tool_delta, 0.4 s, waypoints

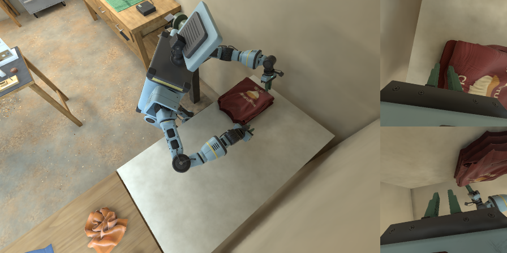R 299 1057 548, 66 53 53, -63 2 78, 22. L 496 1128 908, 15 93 -33, -78 -9 -62, 20. Base. Camera 1215, -6 88 48, 100 7 0

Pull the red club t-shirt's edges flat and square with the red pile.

R500500500 L504493488504500502500 B500500500
